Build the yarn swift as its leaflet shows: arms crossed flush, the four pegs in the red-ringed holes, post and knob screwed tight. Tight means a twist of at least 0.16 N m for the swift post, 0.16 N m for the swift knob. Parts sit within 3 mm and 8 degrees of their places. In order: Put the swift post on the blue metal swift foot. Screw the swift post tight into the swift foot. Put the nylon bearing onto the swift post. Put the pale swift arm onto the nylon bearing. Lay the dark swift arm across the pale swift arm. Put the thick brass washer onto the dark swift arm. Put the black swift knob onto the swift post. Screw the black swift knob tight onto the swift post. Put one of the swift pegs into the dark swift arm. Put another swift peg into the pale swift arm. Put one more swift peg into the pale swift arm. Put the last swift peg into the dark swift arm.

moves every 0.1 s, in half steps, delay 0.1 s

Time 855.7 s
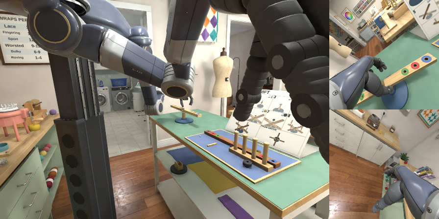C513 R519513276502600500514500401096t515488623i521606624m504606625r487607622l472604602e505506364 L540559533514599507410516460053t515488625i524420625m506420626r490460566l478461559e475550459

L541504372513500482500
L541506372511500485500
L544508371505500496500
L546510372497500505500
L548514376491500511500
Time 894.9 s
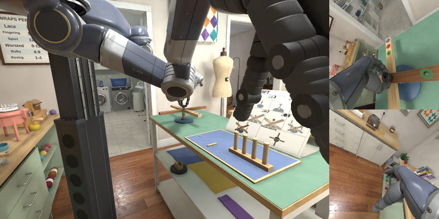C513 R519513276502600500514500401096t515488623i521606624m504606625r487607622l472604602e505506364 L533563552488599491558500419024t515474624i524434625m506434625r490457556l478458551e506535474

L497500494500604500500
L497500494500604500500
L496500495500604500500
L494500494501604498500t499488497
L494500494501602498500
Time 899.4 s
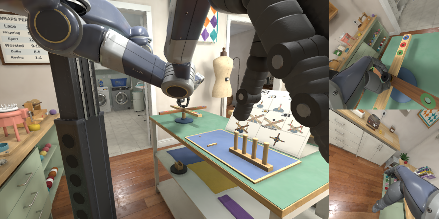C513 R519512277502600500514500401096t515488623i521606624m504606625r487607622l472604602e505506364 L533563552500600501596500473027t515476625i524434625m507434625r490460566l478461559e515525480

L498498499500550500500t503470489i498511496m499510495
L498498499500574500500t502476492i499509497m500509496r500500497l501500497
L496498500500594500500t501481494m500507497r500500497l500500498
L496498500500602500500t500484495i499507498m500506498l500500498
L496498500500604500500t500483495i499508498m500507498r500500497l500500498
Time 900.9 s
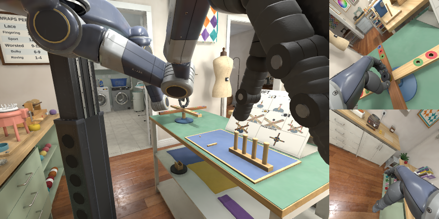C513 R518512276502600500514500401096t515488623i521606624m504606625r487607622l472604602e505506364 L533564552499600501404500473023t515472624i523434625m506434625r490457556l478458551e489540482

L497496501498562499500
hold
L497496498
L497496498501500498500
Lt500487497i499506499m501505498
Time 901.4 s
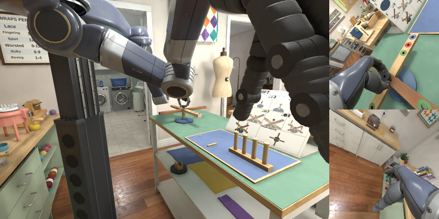C513 R519513276502600500514500401096t515488623i521606624m504606625r487607622l472604602e505506364 L533563552500600500400500510024t515473624i523434625m506434625r490457556l478458551e489536489

hold
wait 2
L499496497
hold
hold
L499498497500494500500t500491498i500504499m500504499
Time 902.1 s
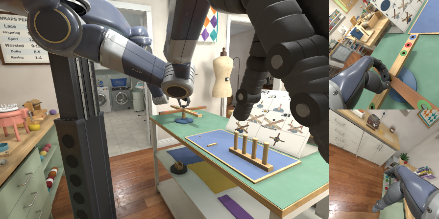C513 R518512277502600500514500401096t515488623i521606624m504606625r487607622l472604602e505506364 L533563552500600500400500510024t515473624i523434625m506433625r490457556l478458551e489536489

L499498497500484500500t500497500i500501500m500501500
L498498499500462500500t500501500i500499500m500499500
L498498499500436500500t501502500i500497500m500498500
L498498496500416500500t501503500i500496500m500497500
L498500496500404500500i500496500m500496500
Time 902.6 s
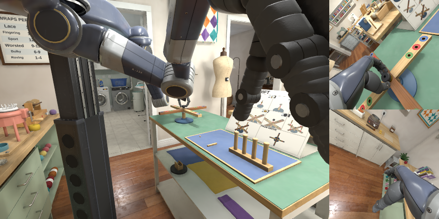C513 R518513276502600500514500401096t515488623i521606624m504606625r487607622l472604602e505506364 L533563552500600500404500473029t514476625i524432625m506432625r490457556l478458551e489542479

L498500499500400500500t501503500i500498500m500498500
L497498501500400500500t500502500r500501502l500501501
L497498501500400500500t500501500r500502506l501502505
L498498499502398501500r500501505l500502504
L498498499502398501500i500499500m500499500r500501503l501502506
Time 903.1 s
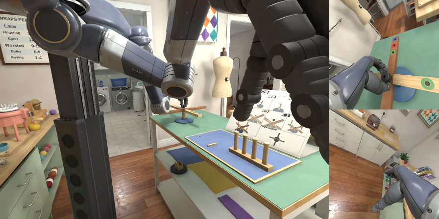C513 R518513276502600500514500401096t515488623i521606624m504606625r487607622l472604602e505506364 L533563552501600499464500407035t515479625i524429625m506429625r490459560l479460554e490546466

L498498499500398500500r500502504l500501504
L498500499499398502500l501500504
L498498499499398502500l500500502e562462529
L498498499499398502500r500500502
L496498500499398502500
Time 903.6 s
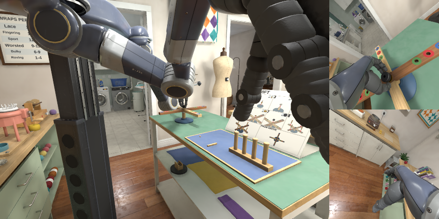C513 R519513276502600500514500401096t515488623i521606624m504606625r487607622l472604602e505506364 L533564552501600500556500417035t515479625i524428625m507428625r490461564l479461559e505537471

L497498498499398502500r500499501
L497496498499406502500
L499494497499442502500
L497496498500478500500
hold
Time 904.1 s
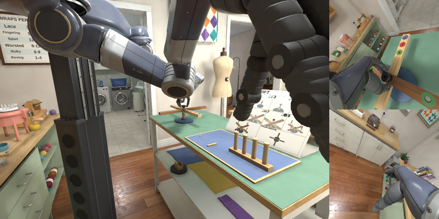C513 R519512277502600500514500401096t515488623i521606624m504606625r487607622l472604602e505506364 L533563552499600500597501476035t515479625i524428625m507428625r490460566l479461559e516523481

hold
L498498499500504500500t500495500i500504500m500504500
L498498499500506500500t500494500i500505500m500505500
L498498499500506500500t500494500
L498498499500512500500t500499500i500505500m500505500
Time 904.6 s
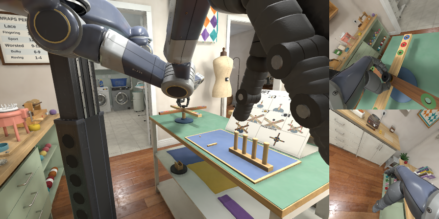C513 R518513276502600500514500401096t515488623i521606624m504606625r487607622l472604602e505506364 L533563552500600500597500474028t515475625i524432625m506432625r490460566l479461559e516524480

L497498498500528500500t501493498i499503499m500502499
L497500498500550500500t502482495i499507498m499507497r500500498l500499498
L498500499500574500500t502472490i498511496m499510495r500500497l501500497
L498498499501594498500t502475492m500509497l501499497
L498498499501602498500i498512497m500510497r500500497l501499498
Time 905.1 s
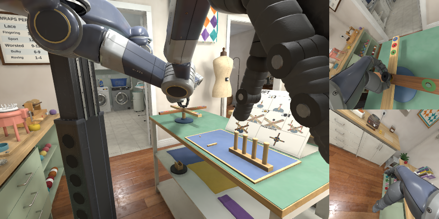C513 R519513276502600500514500401096t515488623i521606624m504606625r487607622l472604602e505506364 L533564552500600500575500434024t516472624i524433625m506434624r491460563l479461557e507536471

L497498501500604500500t501476492i499513497r500500497l500500498
L497498501500604500500t501477492l500500498
L498498499500604500500t501478493i499512497m500509497r500500497l500500498
L498498499500604500500t500480494i498510497m500508497l500499498
L498498499500604500500t500481494i498509497m500507497r499499497l500499498
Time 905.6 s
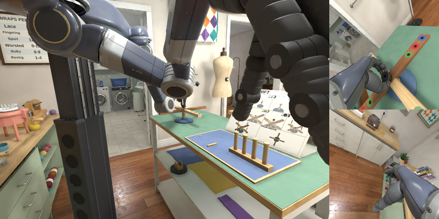C513 R518512276502600500514500401096t515488623i521606624m504606625r487607622l472604602e505506364 L533563552500600500488500401023t515472624i524433625m506434625r491460559l479460554e491545466

L498498499501604498500t500482495l500499498
L499498497501604498500t500483495i499508498m500506498l500499498
L499498497498604499500r500499499
L499498497498606499500
L499498497501606498500i499509498r500498499
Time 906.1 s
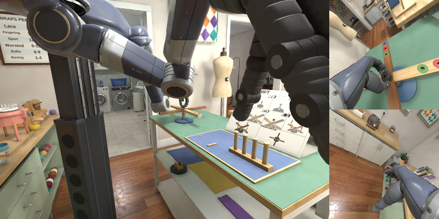C513 R518512276502600500514500401096t515488623i521606624m504606625r487607622l472604602e505506364 L533564552499600499411499454024t514472624i524433625m506434625r490459557l478458551e489542478

L499498497501598498500
L499496497498562499500
hold
Lt501486496i499507498m501505498
Lt501484496m501506498
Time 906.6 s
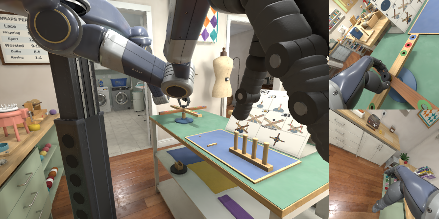C513 R519512277502600500514500401096t515488623i521606624m504606625r487607622l472604602e506506364 L533563552500600499401500510024t514473624i524433625m506434625r490457556l478458551e490535489

Lt501487497i499506499m500504499
L498498496500494500500t500495499i500502499m499502499
L498498496500484500500t500501500i500499500m499499500
L498498496502460501500t500502500i500498500m500498500
L498498499502436501500t501503500i500496500m500497500
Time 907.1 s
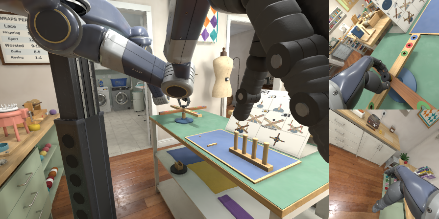C513 R518512277502600500514500401096t515488623i521606624m504606625r487607622l472604602e505506364 L533563552500600499400500501027t513475625i524433625m505433625r490457556l478458551e490538485

L497500498500416500500t501503500i500496500m500496500
L497500498500402500500
L498498499502398501500t501502500r500500503l500501503
L497498501502398501500t501501500m501500500r500501504
L497498501503400499500t501500500m501500500r500502507l501502506
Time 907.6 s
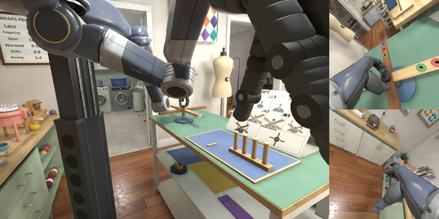C513 R518513276502600500514500401096t515488623i521606624m504606625r487607622l472604602e505506364 L533564552500600499432499426035t514479625i524429625m505429625r490457558l478459552e489545469

L498498499502400501500e513502477
L498498499500398500500r500499503l500500503
L497498501502398501500r500500502l500500502
L498498499501398503500r500500502l500500502
L498496499499398502500
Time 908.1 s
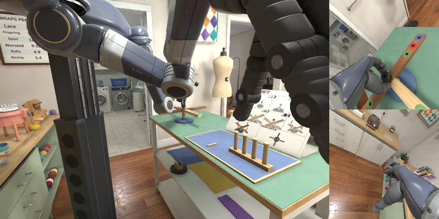C513 R518513276502600500514500401096t515488623i521606624m504606625r487607622l472604602e505506364 L533564552501600500520500402035t515478625i524429625m506429625r490459564l478460558e498542467

L498496499499398502500r500501501
L498498499499398502500r500501501
L498498499502398501500
L496496500502406501500
L497494498499442502500
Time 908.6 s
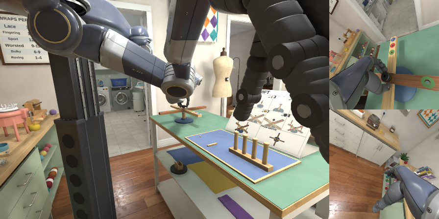C513 R519513276502600500514500401096t515488623i521606624m504606625r487607622l472604602e505506364 L533564552500600501592500460035t515478625i524428625m506429625r490460566l479460559e515526478

L497496498500478500500
L497498498500496500500
hold
hold
L498498499
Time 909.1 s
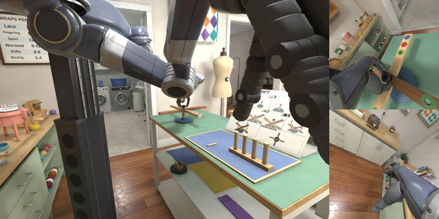C513 R518513276502600500514500401096t515488623i521606624m504606625r487607622l472604602e505506364 L533563552499600500597501477035t515478625i524428625m506429625r490460566l479460559e517523480

hold
hold
L498500499
hold
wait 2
L496498500501502498500t500494500i500504500m500505500
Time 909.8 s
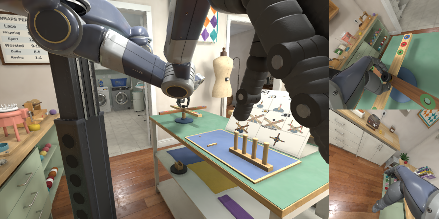C513 R518513276502600500514500401096t515488623i521606624m504606625r487607622l472604602e505506364 L533564552499600500597501476035t515478625i524428625m506429625r490460566l479460559e517523480

L496498500501504498500
L498498499500506500500i500504500m500505500
L499498497500512500500t501500500i500504500m500504500
L497498498500530500500t501490497i499504499m500504498r500500499l500500499
L497498498500550500500t502479494i498508498m499509497r500500497l500500498
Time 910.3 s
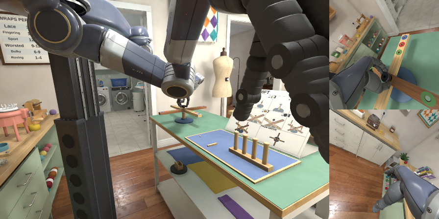C513 R518512276502600500514500401096t515488623i521606624m504606625r487607622l472604602e505506364 L533564552500600500593500464026t516475625i524434625m506433625r490460566l478460559e515526478

L498498499500574500500t501473491i498510497m499511495l501500497
L498498499500592500500t500479494i499508498m500509497r500500497
L497498498500602500500t500484495i499507498m500508497r500500497l501499498
L497498498500604500500t500483495r500500497l500500498
L496498500500604500500t500482495i499508498m500509497r500500497l500500498
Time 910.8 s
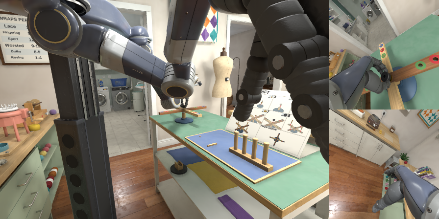C513 R518512276502600500514500401096t515488623i521606624m504606625r487607622l472604602e505506364 L533564552500600500536500407024t516472624i523434625m506434625r490460561l479460555e500541467

L496498500500604500500t500481494r500500497l500500498
L498498499501604498500t500480494i499509498l500499498e449520501
L498498499499604497500t500481494r500499498l500499498
L497498501498604499500i499508498l500499498
L497498501500604500500t500482495r500499498
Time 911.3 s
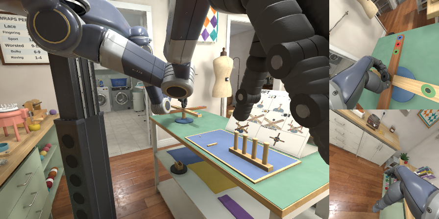C513 R518512276502600500514500401096t515488623i521606624m504606625r487607622l472604602e505506364 L533564552500600500442499418024t515472624i524434625m506433625r490459558l478459552e489546468

L498498499501604498500
L498498499499604497500t500483495i499507498m500508497r499499499l500499499
L498498499498606499500t500483495i499506498r499498499
L498496499500598500500t500484495
L498496499500562500500
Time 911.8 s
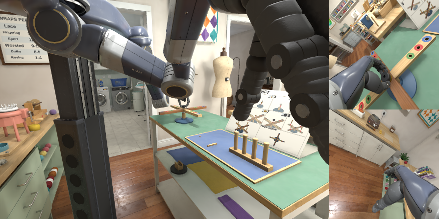C513 R518512277502600500514500401096t515488623i521606624m504606625r487607622l472604602e505506364 L533564552500600500400500500024t515473624i524434625m506434625r490458556l478458551e489537486

hold
Lt500482495
Lt500481494i499507498m500509496
Lt500485496i499506498m500507497
L498496499498494499500t500495499i500502499m500502499
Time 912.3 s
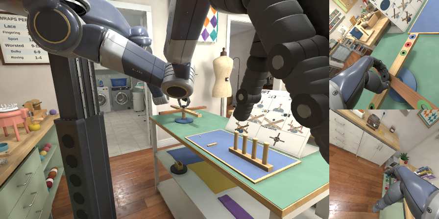C513 R519512276502600500514500401096t515488623i521606624m504606625r487607622l472604602e506506364 L533564552500600500400500510024t515473624i524434625m506434625r490457556l478458551e490536489

L498498499500484500500t500501500i500499500m500499500
L498498499500462500500t500502500i500498500m500498500
L498498499500436500500t500503500i500496500m500497500
L498498496500416500500t501503500m500496500
L498498496500404500500
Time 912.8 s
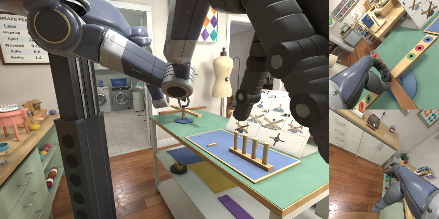C513 R518512276502600500514500401096t515488623i521606624m504606625r487607622l472604602e505506364 L533564552500600499406500465032t514477624i524430625m506430625r490457556l478458551e489542479

L497500498500400500500r500501501l500501501
L498500499502400501500r500503503l501502504
L498500499502398501500i500499501r500502506l500501503
L498498499500398500500l501502505
L497498501500398500500r500500503l500500503
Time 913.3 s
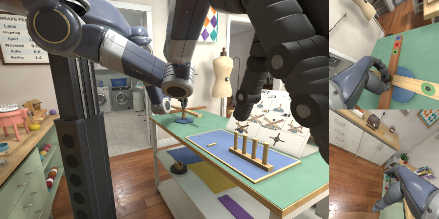C513 R518513276502600500514500401096t515488623i521606624m504606625r487607622l472604602e505506364 L533564552501600500474500404034t515478624i524429625m506429625r490460561l478460555e491546466

L497498501501398503500r500500502l500500503
L498500499501398503500r500500502l500500502
L498498499499398502500r500500502
L498498499499398502500r500500502
L497498498499398502500r500500502l501500501
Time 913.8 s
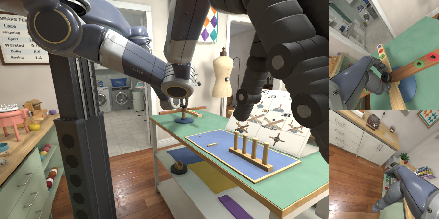C513 R519513276502600500514500401096t515488623i521606624m504606625r487607622l472604602e505506364 L533564552501600500564500423034t515478624i524429626m506429625r490460564l478460558e506537470

L498498496499398502500r500500502
L497496498499406502500
L497494498500442500500l500501501
L497496498500480500500
hold
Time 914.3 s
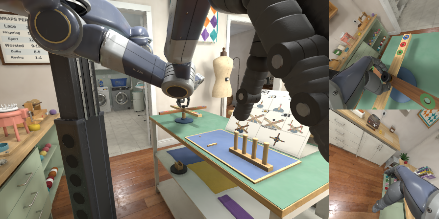C513 R519512277502600500514500401096t515488623i521606624m504606625r487607622l472604602e505506364 L533564552500600500597500477034t515478624i524429626m506429625r490460566l479461560e517523480

hold
L498498499500502500500t500496500i499505500m500503500
L498498499500504500500t500495500i499506500m500504500
L498498499500506500500t500495500i500506500m500504500
L498498499500512500500t500501500m500504500
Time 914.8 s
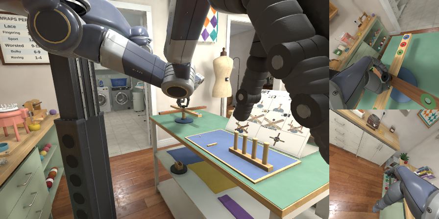C513 R519512276502600500514500401096t515488623i521606624m504606625r487607622l472604602e505506364 L533564552499600500597501474028t515475625i524433626m506432625r490460566l478461560e517523480

L498498499500530500500t500494499i500504499m500502500
L498500499501550498500t501482495i498509497m500506497r500499498l501499498
L498500499501574498500t502472491i498514496m500510496r500500497
L497498498500594500500t502474492l501500497e437566457
L497498498500602500500t501483495i499510497m500506498r500500497l501500497
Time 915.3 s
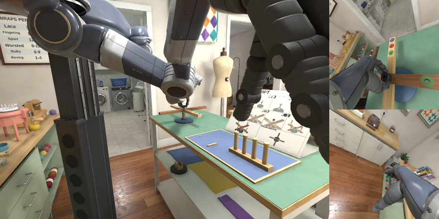C513 R519513276502600500514500401096t515488623i521606624m504606625r487607622l472604602e505506364 L533564552500600500568500427024t515473624i524434626m506434625r490460564l479460558e507536471

L497498498500604500500t501483495i498511497m500507498r500500497
L497498498500604500500t502482495r500500497l500500498
L497498498500604500500t502481494m500507497r500500497l500500498
L497498498500604500500t502482495l500500498
L498498499500604500500t501483495r500499497l500499498
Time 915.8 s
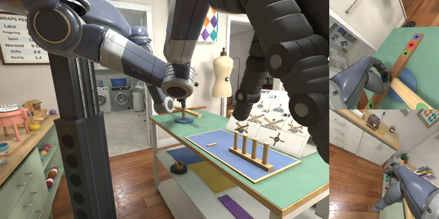C513 R518512277502600500514500401096t515488623i521606624m504606625r487607622l472604602e505506364 L533564552499600500478500403024t516473624i524434626m506434625r490460559l479460554e492545465

L498498499499604497500
L498498499499604497500
L498498499500604500500i499510497m500506498r500499499l500499498
L498498499500604500500
L498498499499604497500
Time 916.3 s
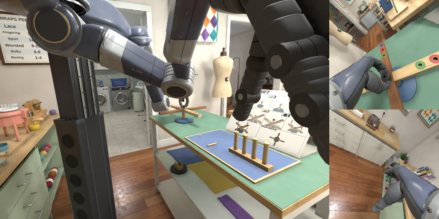C513 R518512276502600500514500401096t515488623i521606624m504606625r487607622l472604602e505506364 L533564552499600500407499464024t515474624i524434626m506434624r490459557l478459551e490542478

L498498499499598497500r499499499
L497496498501562498500
hold
hold
L498496499500500500500
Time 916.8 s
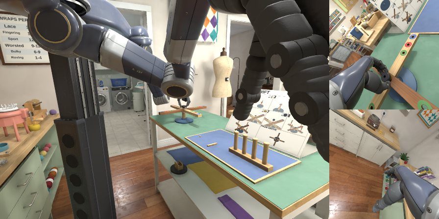C513 R519512277502600500514500401096t515488623i521606624m504606625r487607622l472604602e505506364 L533564552500600500400500510025t515474624i524434626m506434625r490458556l478459551e490536488

hold
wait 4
L499496497
hold
hold
L498496499500494500500t501486497i498508498m500504499r500499500
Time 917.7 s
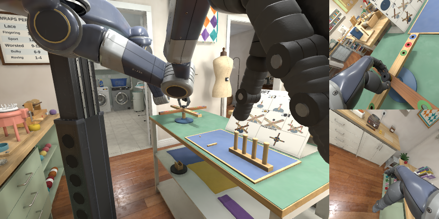C513 R518512277502600500514500401096t515488623i521606624m504606625r487607622l472604602e505506364 L533564552500600500400500510025t515474624i524434626m506434625r490458556l478459551e490536488

L498496499500484500500t500495499i499503499m500502499
L499496497500462500500t500501500i500499500m500499500r500501500
L498498499500438500500t500502500i500498500m500498500r500501500
L497498498500416500500t501502500i500496500m500497500
L497498498500404500500t501503500i500496500m500496500
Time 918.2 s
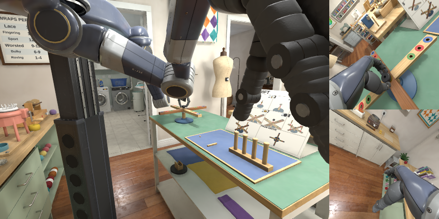C513 R518512276502600500514500401096t515488623i521606624m504606625r487607622l472604602e505506364 L533564552500600499406500465030t515477624i524432626m506432625r490458556l478459551e490541478

L497498498502400501500t501502500m500498500
L497500498502398501500t500501500i500497500m500499500r500501502l500501502
L498500499500398500500r500501506l501502505
L498500499500398500500i500499500m500499501l500501504
L497498501502398501500l501502503e527492493
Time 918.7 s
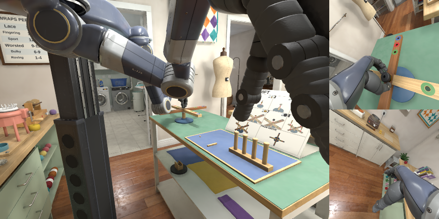C513 R518513276502600500514500401096t515488623i521606624m504606625r487607622l472604602e505506364 L533564552501600500474500404035t515479624i524428626m506429625r490459561l478460555e491545465

L498498499501398503500m500499500r500500502l500501504
L498498499499398502500r500500502
L498498499499398502500r500500502l500499503
L497500498499398502500r500500502
L497498498499398502500r500500502l501500501
